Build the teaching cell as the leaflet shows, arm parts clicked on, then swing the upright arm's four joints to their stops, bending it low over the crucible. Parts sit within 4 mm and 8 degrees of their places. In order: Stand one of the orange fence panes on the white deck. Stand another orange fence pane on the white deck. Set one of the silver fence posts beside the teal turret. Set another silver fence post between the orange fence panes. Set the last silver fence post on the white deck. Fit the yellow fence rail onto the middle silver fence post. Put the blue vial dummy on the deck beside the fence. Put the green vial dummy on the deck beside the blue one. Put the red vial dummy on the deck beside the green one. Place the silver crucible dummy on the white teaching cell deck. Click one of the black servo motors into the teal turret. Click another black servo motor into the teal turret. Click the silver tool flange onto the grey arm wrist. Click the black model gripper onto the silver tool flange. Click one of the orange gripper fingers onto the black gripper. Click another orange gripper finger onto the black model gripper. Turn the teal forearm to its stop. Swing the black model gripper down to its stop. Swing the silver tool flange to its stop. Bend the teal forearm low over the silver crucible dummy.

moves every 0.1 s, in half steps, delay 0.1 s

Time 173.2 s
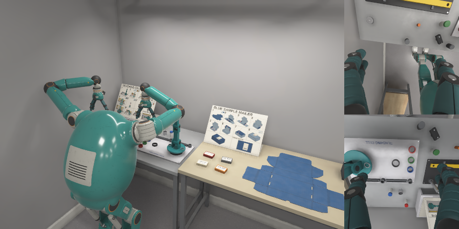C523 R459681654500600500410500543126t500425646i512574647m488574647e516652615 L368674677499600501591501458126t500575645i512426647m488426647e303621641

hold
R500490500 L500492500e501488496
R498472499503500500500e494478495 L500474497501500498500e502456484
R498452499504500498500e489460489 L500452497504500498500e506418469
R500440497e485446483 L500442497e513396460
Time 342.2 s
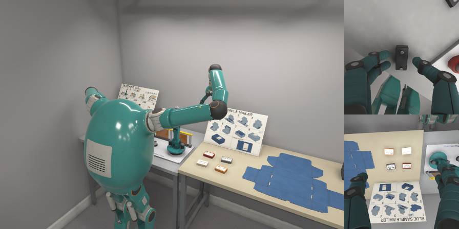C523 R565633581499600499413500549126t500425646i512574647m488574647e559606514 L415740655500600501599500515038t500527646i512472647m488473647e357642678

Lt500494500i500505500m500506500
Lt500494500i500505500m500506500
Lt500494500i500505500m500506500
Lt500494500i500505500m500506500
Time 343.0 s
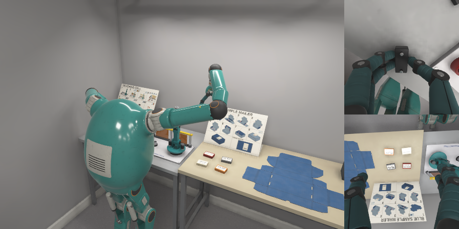C523 R565633581499600499413500549126t500425646i512574647m488574647e559606514 L415740655500600501599500516022t500520646i512480647m488481648e357642678

L517444498500492500500t500477490i500516494m500518493e508464506
L532436494499488502500t500478490
L552428492499484502500m500518493
L566420490500482500500
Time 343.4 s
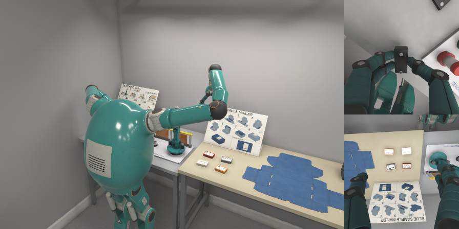C523 R565633581499600499413500549126t500425646i512574647m488574647e559606514 L420728654500600501597500523018t500517645i512481646m488482647e361634680

L573420488500482500500
L575420488499480502500e572462515
L577422489499480502500e575458510
L576422490500482500500
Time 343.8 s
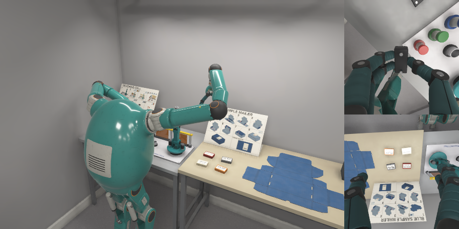C523 R565632581499600499413500549126t500425646i512574647m488574647e559606514 L436710652499600501593500537018t500517645i512481646m488482647e376627683

L576422490500482500500
L577422489500480500500
L575422488500480500500
L575422488500480500500
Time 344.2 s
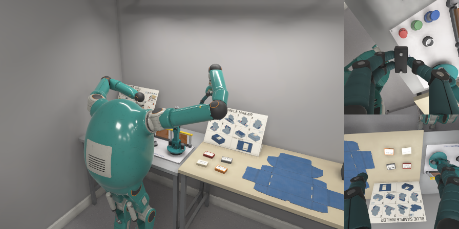C523 R565633581499600499413500549126t500425646i512574647m488574647e559606514 L451695650499600501587500548018t500517645i512481646m488482647e387621683

L576422490500482500500
L576420490500482500500
L577422489500480500500e565454475
L577422489500480500500
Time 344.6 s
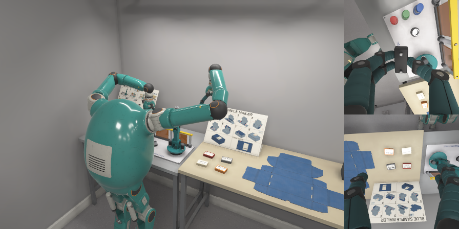C523 R565633581499600499413500549126t500425646i512574647m488574647e559606514 L468678648499600501580500561018t500517645i512481646m488482647e402612680

L577422489500482500500
L577422489500482500500
L577422489500480500500
L577422489500480500500
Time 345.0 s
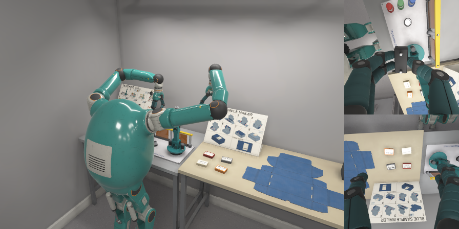C523 R565633581499600499413500549126t500425646i512574647m488574647e559606514 L487658646499600501569500573018t500517645i512481646m488482647e420601671

L577424489500482500500
L578426487501482498500
L577436489501482498500
L571450490501484498500
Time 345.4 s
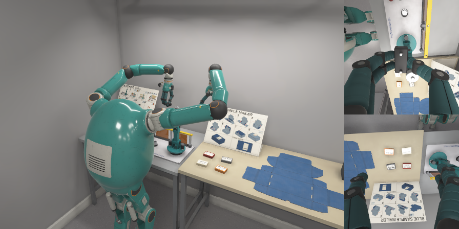C523 R565633581499600499413500549126t500425646i512574647m488574647e559606514 L501644643499600500559501581018t500517645i512481646m488482647e431596661

L559478493500486500500
L545502494500490500500
L527522498501494498500
L510526500
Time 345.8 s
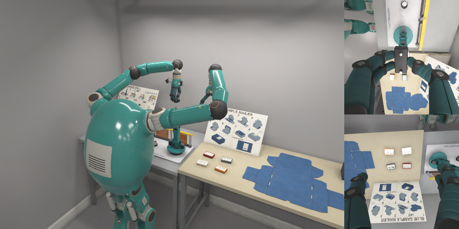C523 R565633581499600499413500549126t500425646i512574647m488574647e559606514 L514638642498600500550501586018t500517645i512481646m488482647e443595650

L502518501
hold
L500502500
hold
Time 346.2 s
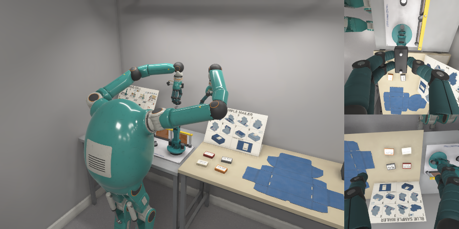C523 R565632581499600499413500549126t500425646i512574647m488574647e559606514 L516642642499600501549500587018t500517645i512481646m488482647e444597650

L500500500498500499500
L497504500497504498500
L496510499498506496500
L498514499
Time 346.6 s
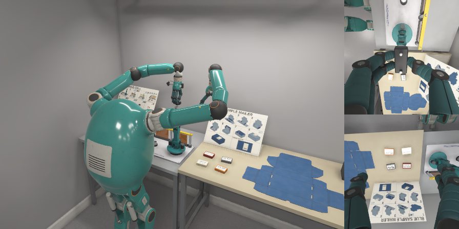C523 R565633581499600499413500549126t500425646i512574647m488574647e559606514 L515643642500600499551500586018t500517645i512481646m488482647e442597652

L500514500
L500514500
L500512500
L500512500500502500500
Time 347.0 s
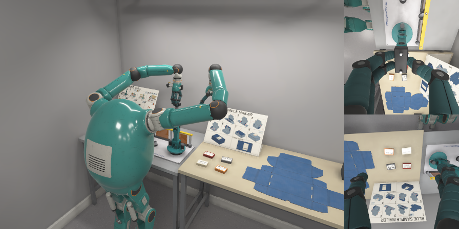C523 R565633581499600499413500549126t500425646i512574647m488574647e559606514 L515646641501600500552500586018t500517645i512481646m488482647e442599653

L500512500
L500512500
hold
hold
L500504500
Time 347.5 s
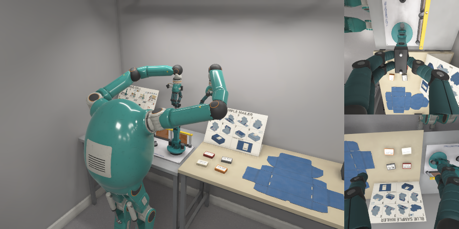C523 R565633581499600499413500549126t500425646i512574647m488574647e559606514 L515646641501600499552500585018t500517645i512481646m488482647e442599653

L500498500
L500498500
hold
hold
hold
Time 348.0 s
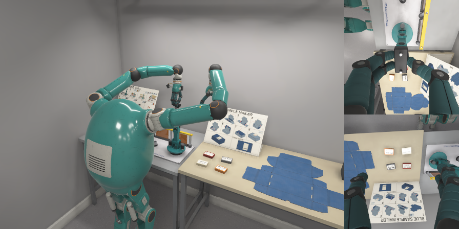C523 R565632581499600499413500549126t500425646i512574647m488574647e559606514 L515646641501600500552500585019t500517645i512481646m488482647e442599653

Lt500489496i500508497m500509497
L500500500t500500499i500501500m500501500
L500498500t500501500i500499500m500499500
L500494500t500502500i500497500m500497500
L500476500t500503500i500496500m500496500
L499458502t500509500i500492500m500492500
L486448505i500494500
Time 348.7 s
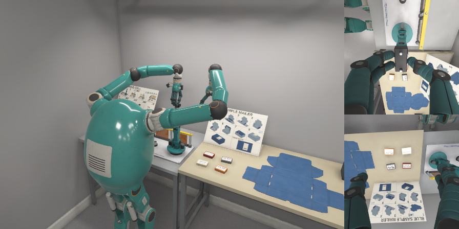C523 R565633581499600499413500549126t500425646i512574647m488574647e559606514 L515642642501600500552500585026t500521645i512477647m488478647e442597652

L471452511i500497500m500496499
L443484522
L418522530
L410548534500498500500
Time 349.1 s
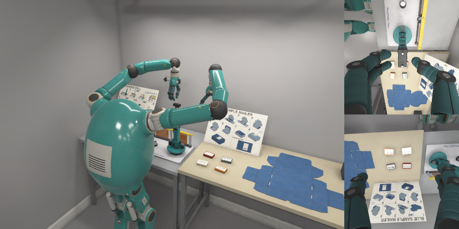C523 R565633581499600499413500549126t500425646i512574647m488574647e559606514 L506637644501600500552500585038t500528646i512473647m488473646e431594659

L413556531
L416562531500500503500
L417562529500500503500
L417564529
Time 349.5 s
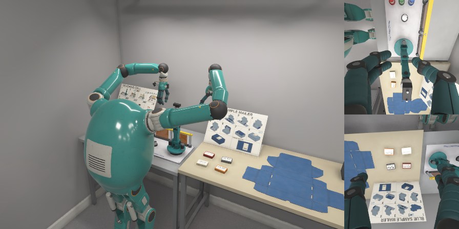C523 R565632581499600499413500549126t500425646i512574647m488574647e559606514 L490647650501600500552499586038t500528646i512473647m488473646e418597670

L417564529
L416564531e418524528
L418564530
L418562530502498501500
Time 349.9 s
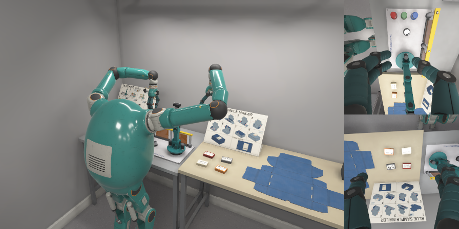C523 R565632581499600499413500549126t500425646i512574647m488574647e559606513 L469663657501600500552499586038t500528646i512473647m488473646e395605679

L418564530
L418564530
L418564530
L418562530
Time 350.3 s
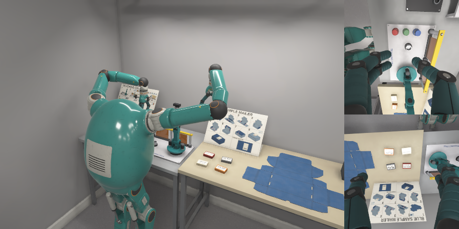C523 R565633581499600499413500549126t500425646i512574647m488574647e559606513 L454675663500600501551499586038t500528646i512473647m488473646e382610681

L417562529
L417564529
L420564529e425520480
L420564529e428514475
